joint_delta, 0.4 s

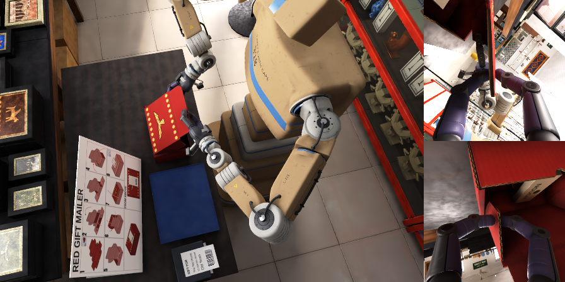R joints 93 17 -120 124 -51 -63 94, 424 -87 98, 70 28 -66, -12 95 28, 0, tips 0 -7 129, 0 9 130. L joints 80 50 -116 123 13 -1 -77, 371 33 201, 28 -93 -23, 66 1 75, 0, tips 0 7 145, 0 -7 146. Torso joints 409. Base. Camera 445 562 1191, -13 -37 -92, -97 23 4

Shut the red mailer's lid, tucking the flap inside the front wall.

R501503498501510501492506t500496500i500504500 Lt500477485i500534476 B500500500
